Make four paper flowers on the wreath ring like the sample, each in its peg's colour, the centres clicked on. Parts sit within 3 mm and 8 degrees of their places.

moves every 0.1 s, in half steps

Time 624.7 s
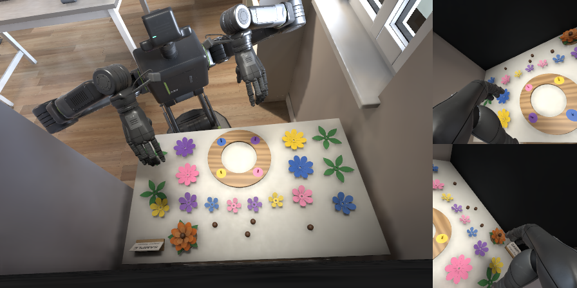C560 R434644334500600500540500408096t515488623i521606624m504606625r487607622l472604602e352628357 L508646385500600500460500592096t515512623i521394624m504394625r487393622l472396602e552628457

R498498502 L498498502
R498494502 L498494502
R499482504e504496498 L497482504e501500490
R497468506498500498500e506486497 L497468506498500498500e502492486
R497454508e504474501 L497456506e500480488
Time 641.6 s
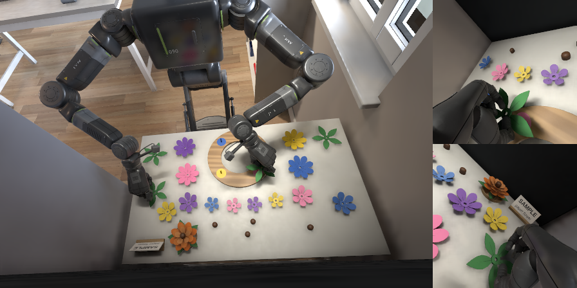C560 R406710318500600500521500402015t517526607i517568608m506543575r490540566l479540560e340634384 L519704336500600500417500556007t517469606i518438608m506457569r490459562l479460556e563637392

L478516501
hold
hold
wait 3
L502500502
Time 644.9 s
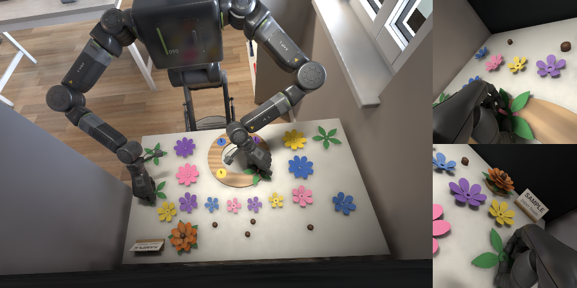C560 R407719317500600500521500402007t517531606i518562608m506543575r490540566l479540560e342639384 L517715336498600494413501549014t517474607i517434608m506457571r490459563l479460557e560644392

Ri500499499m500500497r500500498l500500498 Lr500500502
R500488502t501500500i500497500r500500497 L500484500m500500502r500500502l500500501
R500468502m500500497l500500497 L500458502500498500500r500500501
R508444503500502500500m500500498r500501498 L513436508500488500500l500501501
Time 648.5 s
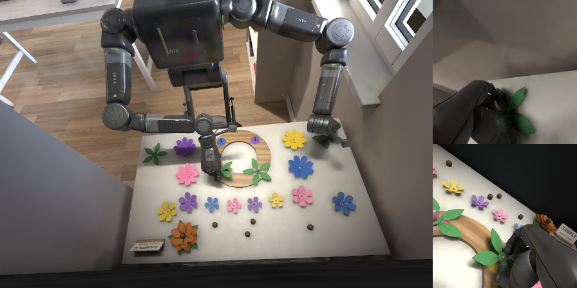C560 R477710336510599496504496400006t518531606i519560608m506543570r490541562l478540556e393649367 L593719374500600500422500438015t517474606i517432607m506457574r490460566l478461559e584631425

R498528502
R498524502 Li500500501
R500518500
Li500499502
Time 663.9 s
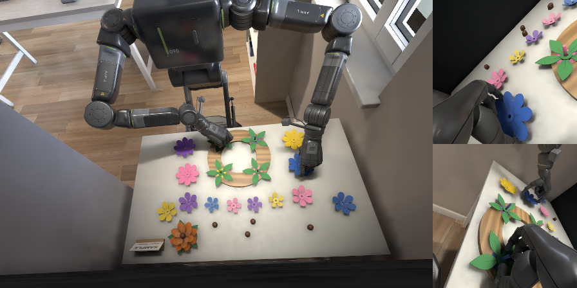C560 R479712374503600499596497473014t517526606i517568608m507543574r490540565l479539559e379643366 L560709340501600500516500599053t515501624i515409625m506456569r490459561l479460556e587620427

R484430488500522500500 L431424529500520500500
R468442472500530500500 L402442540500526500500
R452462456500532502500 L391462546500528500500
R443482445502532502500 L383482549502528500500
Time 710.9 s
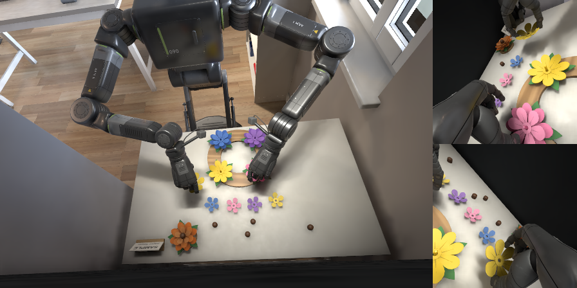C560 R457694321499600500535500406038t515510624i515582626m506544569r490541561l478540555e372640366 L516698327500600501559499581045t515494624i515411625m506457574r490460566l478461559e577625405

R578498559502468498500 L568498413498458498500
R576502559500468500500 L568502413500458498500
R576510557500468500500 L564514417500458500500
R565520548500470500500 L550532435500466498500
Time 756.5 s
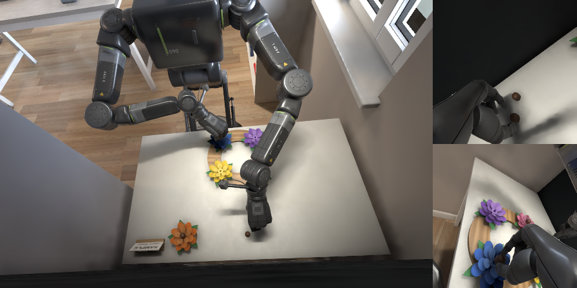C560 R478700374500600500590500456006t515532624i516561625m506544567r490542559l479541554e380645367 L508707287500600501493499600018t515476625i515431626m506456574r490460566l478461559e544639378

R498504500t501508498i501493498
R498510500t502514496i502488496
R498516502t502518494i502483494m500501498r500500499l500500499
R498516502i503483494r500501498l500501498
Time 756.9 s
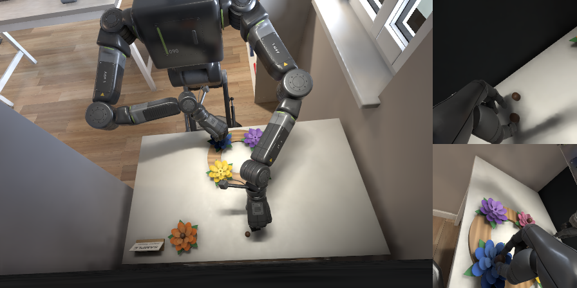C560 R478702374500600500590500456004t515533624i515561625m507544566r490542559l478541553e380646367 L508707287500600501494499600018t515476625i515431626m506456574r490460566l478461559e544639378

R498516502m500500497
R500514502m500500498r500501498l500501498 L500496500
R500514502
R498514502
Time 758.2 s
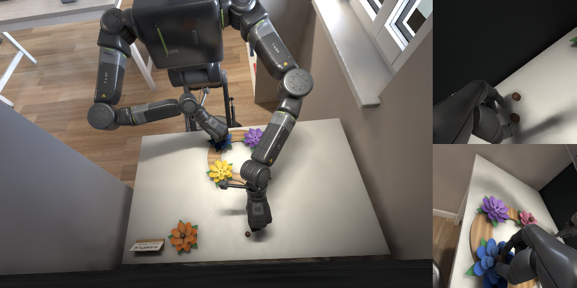C560 R478704374500600500590501456005t515533624i517560625m507545563r490543556l478542551e379648368 L508707287500600501494499600018t515476625i515431626m506456574r490460566l478461559e545638377

L500510502
L500522502498500500500
L499530504
L498524502
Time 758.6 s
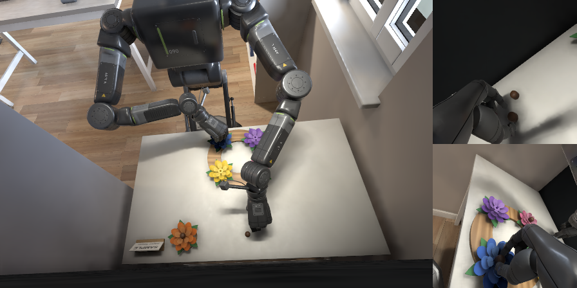C560 R478704374500600500590500456005t515533624i517560625m507545563r490543556l478542551e379648368 L508711287500600500494500600018t515476625i515431626m506456574r490460566l478461559e544640378

L498514502
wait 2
L498498502
Rt503517494r500500499
hold
Rt502513496i501488496 Lt500496500i500505500
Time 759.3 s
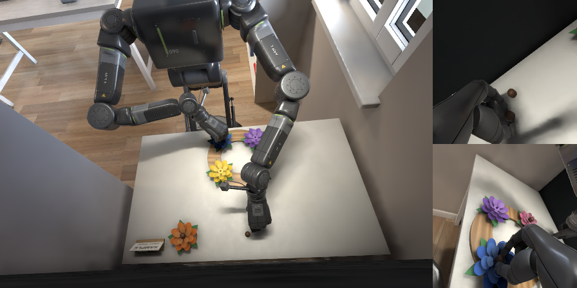C560 R478704374500600500590500456005t516533624i517560625m507545563r490543556l478542551e379648368 L508713287500600500494500600018t515476625i515431626m506456574r490460566l478461559e543641378

Rt500504499i500496499r500500501 Lt500490500i501510500
Rt499499500i500501500 Lt500497499i500504499
Rt499499500 Lt500493498i501508498m500500498r500500499l501500499
Rt499498500i500502500 Lt500497500i500505500m500501500r500500501l501500500
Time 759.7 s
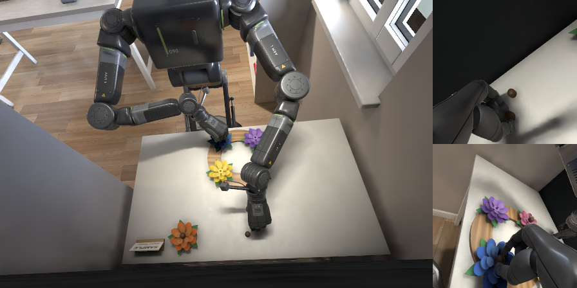C560 R478704375500600500590500456007t515531624i516562625m507545563r490543557l478542551e379648368 L508713287500600500494500600009t515470624i516438625m506456574r490460566l478461559e543641378

Rt500497500i500502500 Lt500500501i500501500
Rt500494500i500506500m500500502r500499501l500499501 Lt500499500i500502499m500501500r499500500
Rt500489500i499511500m500499505r500500503 Lt500496498i500503498m500500497r500500497l500500498
Rt500486500i499515500m500498507r500500504l501498505 Lt501493498i501505499
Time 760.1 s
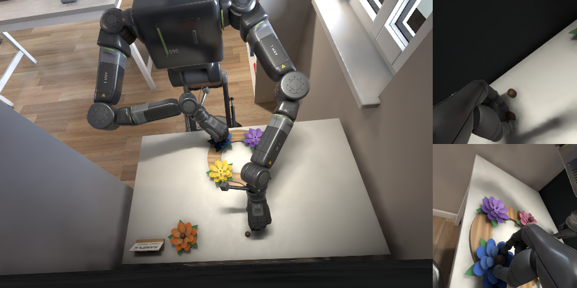C560 R478704374500600500590500456015t515526624i516567625m507544565r490542558l478541552e379648368 L508713287500600500494500600007t515470624i516439625m506457574r490460565l479461559e543641378

Rm500499507r500499504l501499503 Lt501492498i501506499m500500497r500500497l500500497
Rt500492500i500508500m500500506r500499503l501498506 Lt500494499m500500497r500500497l501500497
Ri500503500r500497504 Lm500500497r500500497
Rl500499504 Lm500500497l500499498
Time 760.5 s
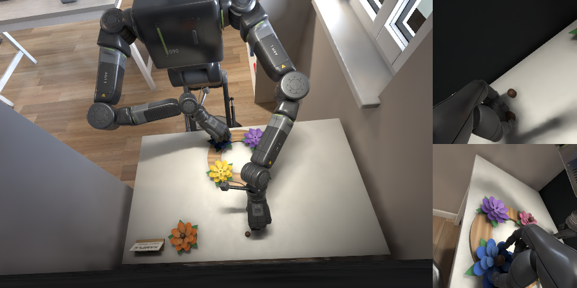C560 R478704374500600500590500456032t515514624i515579625m507543573r490541563l479539557e379648368 L508713287500600500494500600006t515469624i516440625m506457570r490460561l479461555e543641378

Rr500499503 Lm500500497r500499498
R498494500m500500501 L498492502
R498476502t500501500 L498470502500502500500
R494458501 L497444506500504500500
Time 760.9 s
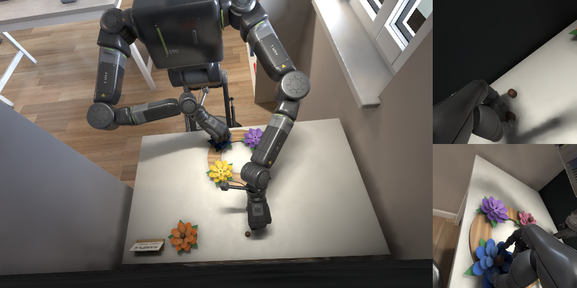C560 R478702374500600500590500456033t515514624i515579625m507543574r490540565l478539559e379647368 L508712287500600500494500600006t515469624i516440625m506456567r490459560l478460554e544640378

R471450492500504500500r500500501 L483426526500508500500
R443456481500508500500 L468424552500514500500
R420470474500512500500 L451438577500518500500e549472522
R408484471500512500500 L443456592500518500500e543480523
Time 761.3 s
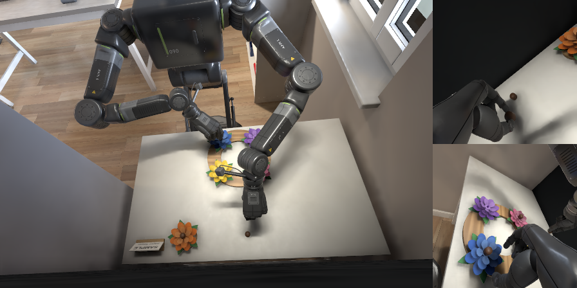C560 R470694371500600500588500452032t515514624i515579625m507543574r490540566l478539559e370641367 L503698295500600499502501600006t515469624i516440625m506456567r490459560l478460554e552634381

R405492470500512500500 L438478599502518500500
R403494468500512500500 L438488600502518500500
R405494468500512500500 L438496602502518500500
R405494470500512500500 L438498602502518500500
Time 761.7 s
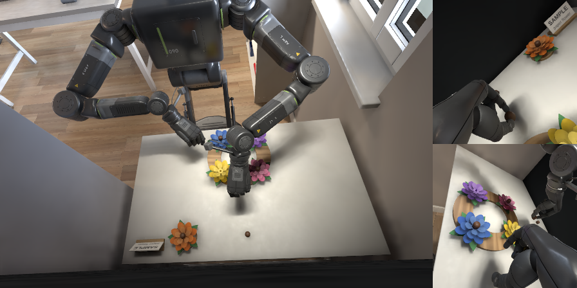C560 R451693365500600500584500445032t515514624i515579625m507543574r490540566l478539559e352636375 L491695314500600500514500599006t515469624i516440625m506456567r490459560l478460554e558634385

R407494469500512500500 L438502602502518500500e509508511
R410494471500512500500 L442506596502518500500e503508506
R422494475500510500500 L452516581502516500500t501494499m500499499r500499499l500499499
R439494481500506502500 L463524559500514500500
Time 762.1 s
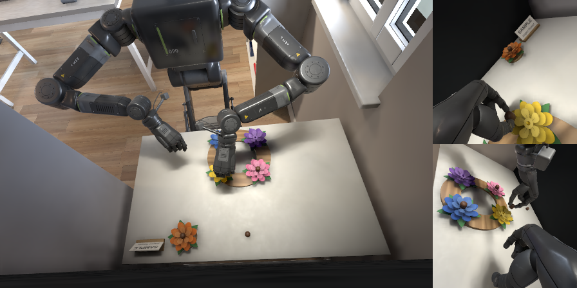C560 R434692359500600500579500439032t515514624i515579625m507543574r490540566l478539559e338630385 L480697332501600500525500597006t515469624i516440625m506456567r490459559l478460554e559637387

R467496490 L480518533
R487498496500502500500
L500500502
hold
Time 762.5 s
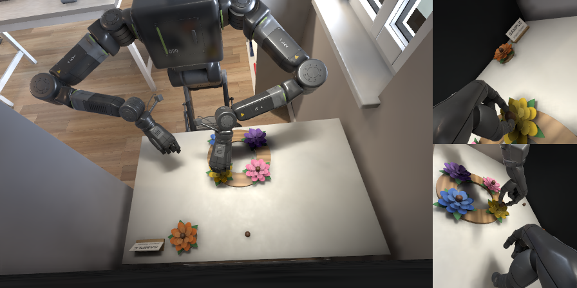C560 R430692358500600500578500437032t515514624i515579625m507543574r490540566l478539559e335628388 L478700336501600500528500596007t515469625i516440625m506455566r490458559l478459553e558639388

hold
hold
hold
R502498502 L504500501
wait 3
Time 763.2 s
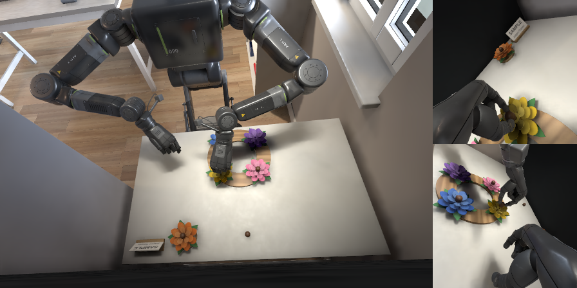C560 R430692358500600500578500437032t515514624i515579625m507543574r490540566l478539559e335629387 L478700336501600500528500596007t515469625i516440625m506455566r490458559l478459553e559639388

L500502500t502492498i501507498
L500506500500500502500t502486496i502512496
L500512500t502482494i502516494m500500499r499499499l500500499
L502516502m500500498r499499498
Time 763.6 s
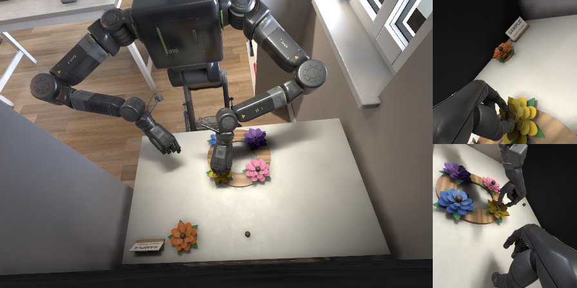C560 R430692358500600500578500437032t515514624i515579625m507543574r490540566l478539559e335629387 L478702336500600500528500596005t516468624i516440625m506455566r490458558l478459553e558640388

L500516502i503517494l500499498
L500516502m500500498r500499498
L500514500
L500514502
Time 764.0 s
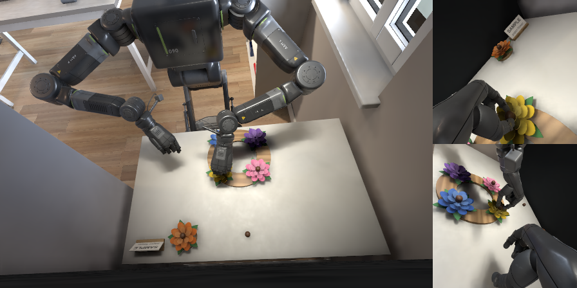C560 R430692358500600500578500437032t515514624i515579625m507543574r490540566l478539559e335629387 L478704336500600500528500596005t516468624i517441625m506455563r490457556l478458551e558641389

hold
hold
L502504502
L502498502
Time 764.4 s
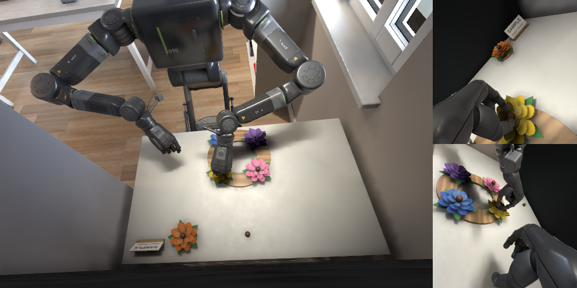C560 R430692358500600500578500437032t515514624i515579625m507543574r490540566l478539559e335629387 L478704336500600500528500596005t516468624i517441625m506455563r490457556l478458551e558641389

L500494502
L500492502
L500492502
hold
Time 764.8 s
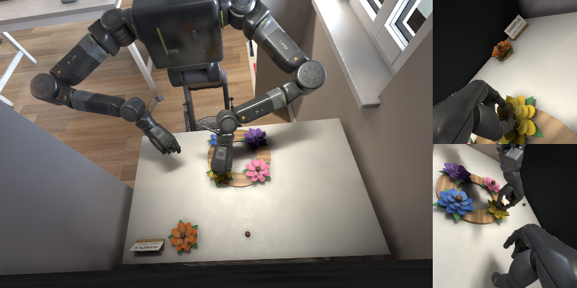C560 R430692358500600500578500437032t515514624i515579625m507543574r490540566l478539559e335629387 L478704336500600500528500596004t516467624i517441625m506455563r490457556l478458551e558641389

R500498502
Lt502488497i501511496
Lt500494499i500506498
L504488500t500496499i500504498m500500501r500501501l501501501
L505464493t500503500i499497500m500499504r500502503l501502503e505474491
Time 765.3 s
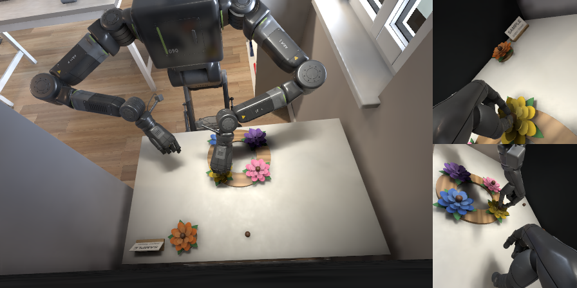C560 R430692358500600500578500437032t515514624i515579625m507543574r490540566l478539559e335629387 L478702336500600500528500596000t516461623i517447624m506455563r490457556l478458551e558640389

L514452468t499512502i498487502m500503506r500502507l501502506
L528462430t499515502i498484502m500501506r500501505l500501504
L542484400
L546494387m500500502r500500502l500500502
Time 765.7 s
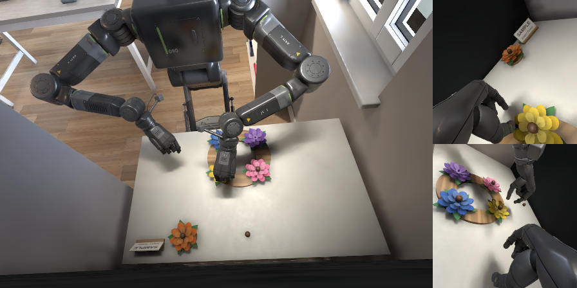C560 R430692358500600500578500437032t515514624i515579625m507543574r490540566l478539559e335629387 L483696324500600501528500596014t515474624i515433625m507457570r490459562l478460556e559635386

L548496383500500500500m500500502r500500502
L548498385m500500502r500500502e470482470
L546500385m500500502r500500502l500500502
L548502385m500500502
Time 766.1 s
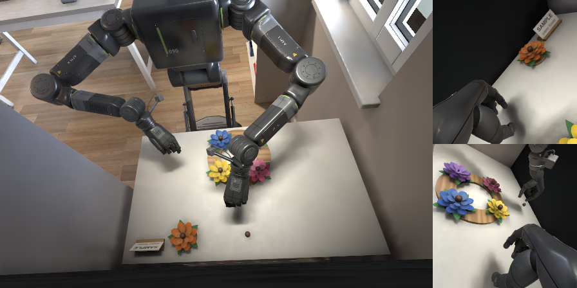C560 R430692357500600500578500437032t515514624i515579625m507543574r490540566l478539559e335629387 L492696302500600501528499596017t515476624i515431625m507457572r490459564l478460558e553632380

L547512389m500500502
L543524394r500501501l501501501
L537538409
L526552434498500498500
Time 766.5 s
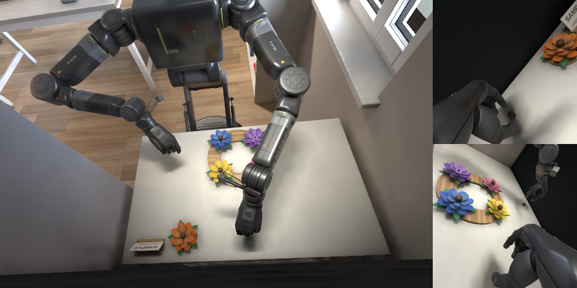C560 R430692357500600500578500437032t515514624i515579625m507543574r490540566l478539559e335629387 L500700281500600501528499596017t515476624i515431625m507457574r490460566l479461560e539634373

L518554464
L508536485
L504514498
hold
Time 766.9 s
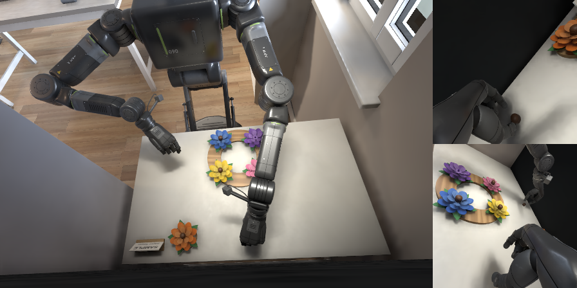C560 R430692357500600500578500437032t515514624i515579625m507543574r490540566l478539559e335629387 L503707275500600500528499596017t515476624i515431625m507457574r490460566l479461560e529638371

hold
hold
hold
L499500504
hold
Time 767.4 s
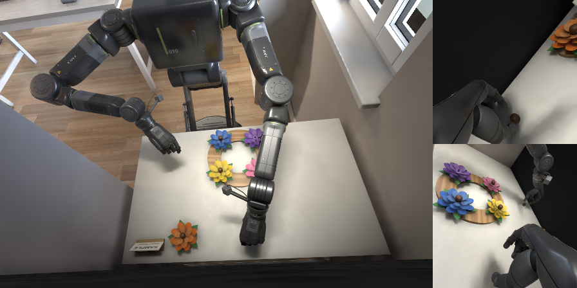C560 R430692357500600500578500437032t515514624i515579625m507543574r490540566l478539559e335629387 L502708276500600500528500596017t515476624i515431625m507457574r490460566l479461560e529638371

L500498504
hold
hold
L502510502
L502522504
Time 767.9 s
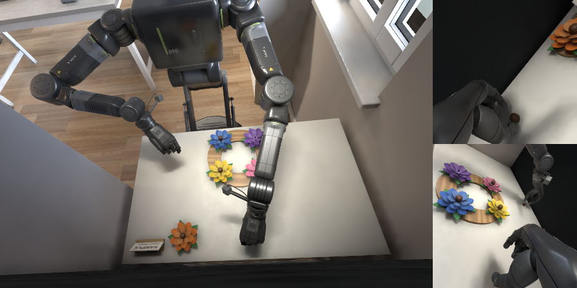C560 R430692358500600500578500437032t515514624i515579625m507543574r490540566l478539559e335629387 L503708276501600500528500596017t515476624i515431625m507457574r490460566l479461560e529638371

L500530504
L500524502
L500514502
hold
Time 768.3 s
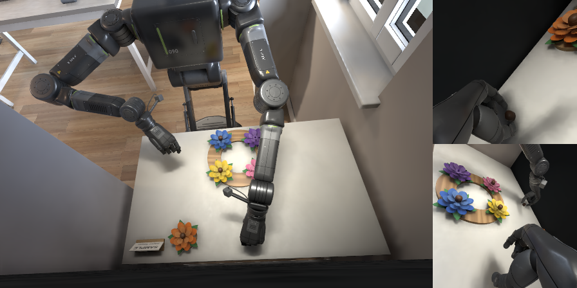C560 R430692357500600500578500437032t515514624i515579625m507543574r490540566l478539559e335629387 L502713276500600500528499596017t515476624i515431625m507457574r490460566l479461560e526641371

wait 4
L502496502
hold
hold
Lt500494500i500505500
Lt500488500i500510500
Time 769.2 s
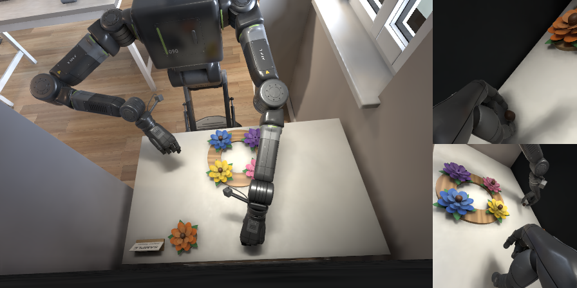C560 R430692358500600500578500437032t515514624i515579625m507543574r490540566l478539559e335629387 L503713276500600500528500596013t515473625i515433625m507457574r490460566l479461560e526641371

Lt500491500
Lt500495499i500505499m500500499r500500499l500500499
Lt501495498i501505498m500500497r500500497l500500497
Lt501492498i501507498l501500497
L500484502m500500497r500500497
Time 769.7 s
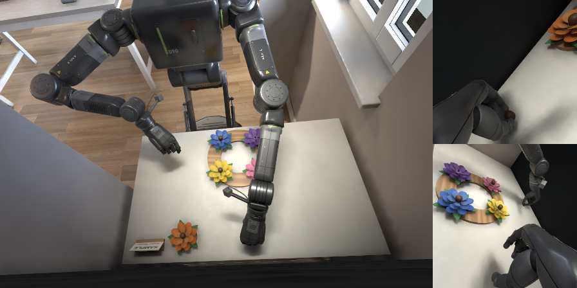C560 R430692357500600500578500437032t515514624i515579625m507543574r490540566l478539559e335629387 L503713276501600500528500596005t515468624i515438625m507457572r490460564l479461558e526641371

L500458502500502502500m500500497r500500497l501499497
L504432514500508502500m500500497e561464506
L507416539500520500500m500500497r500499498
L513424569500528500500
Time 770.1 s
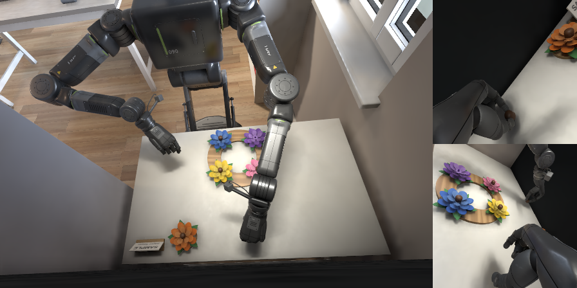C560 R430692357500600500578500437032t515514624i515579625m507543574r490540566l478539559e335629387 L503703278500600500534500594005t515467625i515438626m507457568r490460561l479460555e536635373

L514440593500532500500t500494498m500499498r500499498l500499499
L516462609500534500500
L516476615500534500500
L517488619502534502500e585488568
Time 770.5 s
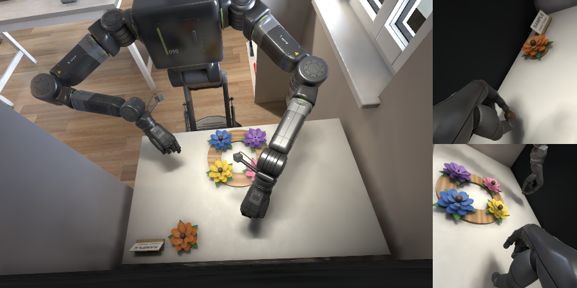C560 R430692358500600500578500437032t515514624i515579625m507543574r490540566l478539559e335629387 L506694297501600499553500585006t515467624i515438626m507456566r490459559l479459554e557632384

L515494619502534502500
L515498617502532502500
L515500617502532500500
L517498617502534500500
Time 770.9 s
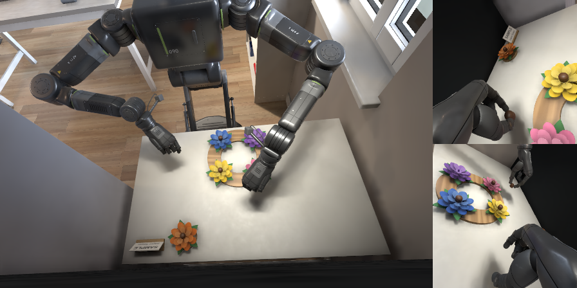C560 R430692358500600500578500437032t515514624i515579625m507543574r490540566l478539559e335629387 L509694320501600500570500572006t515467624i515438626m507456566r490459559l479459554e571630398

L517500617502534500500
L517498617500534502500
L515500617500534502500e541478573
L514498615500532500500
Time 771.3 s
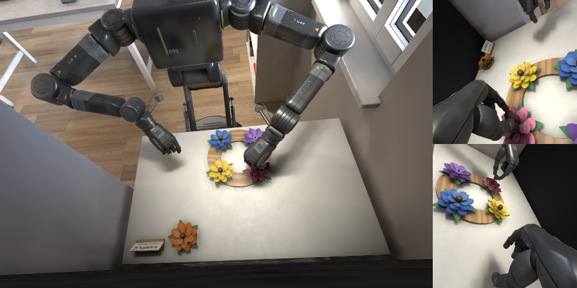C560 R430692358500600500578500437032t515514624i515579625m507543574r490540566l478539559e335629387 L512694342500600499584500555006t515467624i515438626m507456566r490459559l479459554e580627412

L515498617502532500500
L517502617502532500500
L516506615502534500500
L514518599502532500500
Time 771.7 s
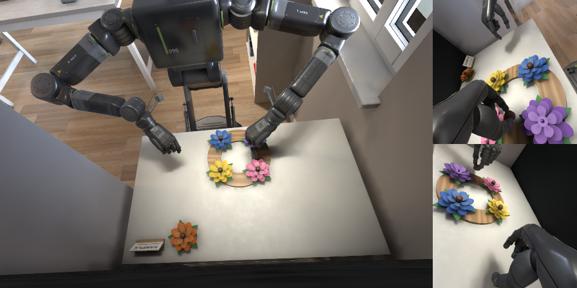C560 R430692358500600500578500437032t515514624i515579625m507543574r490540566l478539559e335629387 L515694364501600499593500536006t515467624i515438626m507456566r490459559l479459554e586622426

L509532575502526500500
L506532546502518500500
L501518520
hold
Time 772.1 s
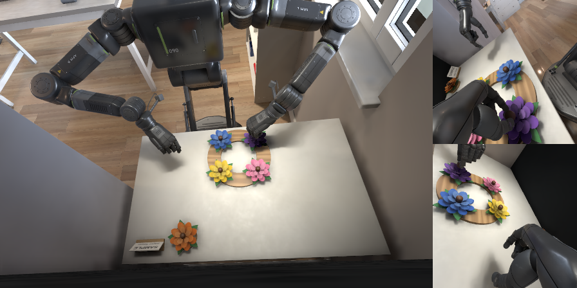C560 R430692358500600500578500437032t515514624i515579625m507543574r490540566l478539559e335629387 L517699375501600500597499523006t515467624i515438626m507456566r490459559l479459554e587622431

L498500498500500500500
hold
L500500500t500492498i501508498r500499500
L500506498t501486496i502514496r500499499l500500499
L500512496t502482495i503518494m500500498
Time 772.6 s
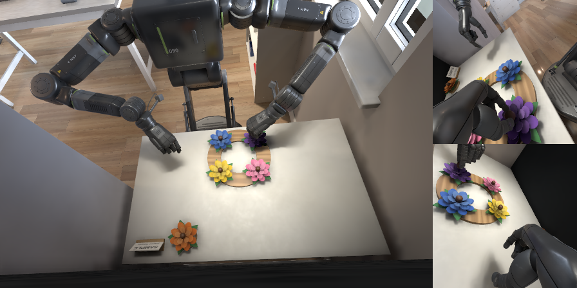C560 R430692358500600500578500437032t515514624i515579625m507543574r490540566l478539559e335628387 L517700375501600500597499523005t515467624i515439626m507456566r490458559l479459554e587622431

L498518496t502482494r499499498l500499498
L498518498m500500497r499499498
L498516500l500499498
L498514500r500499498
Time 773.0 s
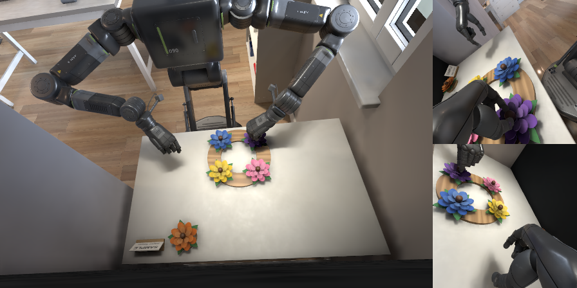C560 R430692358500600500578500437032t515514624i515579625m507543574r490540566l478539559e335628387 L517704374501600500597499523004t515466624i515439626m507456564r490457557l478458552e586624430

L500514500
L500516500
L500514500
L500512500500500500500
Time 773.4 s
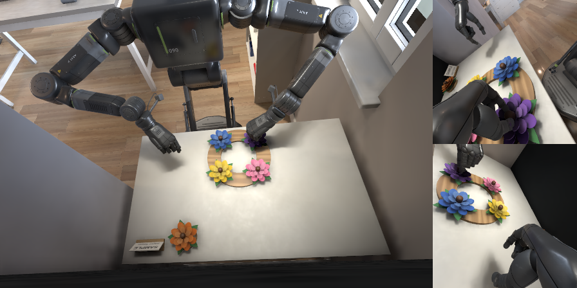C560 R430692358500600500578500437032t515514624i515579625m507543574r490540566l478539559e335628387 L516704374500600499597500523005t515467624i516440625m507456563r490457556l478458551e586624429

L500506500
L500500500
L500496500
L500494500
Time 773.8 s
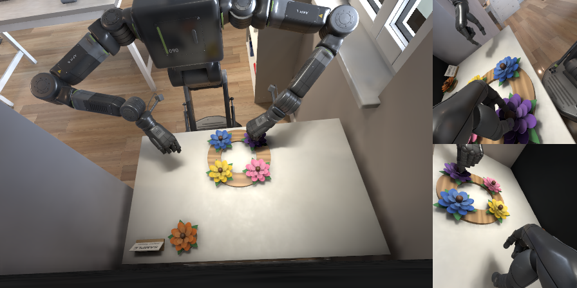C560 R430692358500600500578500437032t515514624i515579625m507543574r490540566l478539559e335629387 L516704374500600499597500523005t515467624i516440625m507456563r490457556l478458551e586624430

hold
hold
hold
L501468496500498500500t501491497i502509497
L508444487500492500500t501500500i500501500
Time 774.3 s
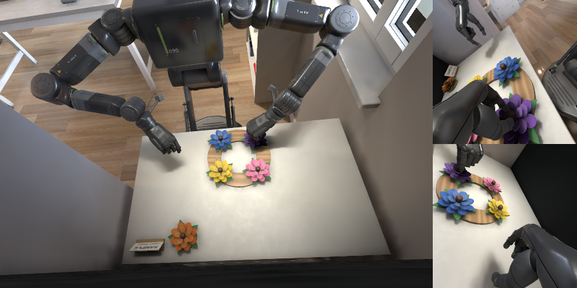C560 R430692358500600500578500437032t515514624i515579625m507543574r490540566l478539559e335629387 L517703374500600500597500523004t515467624i516439625m507456563r490457556l478458551e587623430

L529442456500480500500t500501500i500499500
L551466425500468500500t499509501i498491501m500500502r500502502l500501502
L566482401500460500500t499512501i499488501m500500504r500501504l500501503
L570490397500458500500t500515500i500485500m500502506r500502507l501502506e495502474
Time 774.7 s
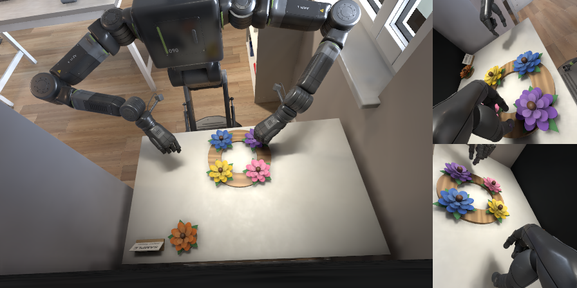C560 R430692358500600500578500437032t515514624i515579625m507543574r490540566l478539559e335628387 L525695362500600500591500540010t515471624i515436625m507456565r490458558l478459552e587621430

L569490395500456500500t500515500i500485500m499501507l500501504e494500468
L570492397500458500500m499500506r500500504
L570490397500458498500m499499505r500500502l500500502
L566492401500460498500r500500502
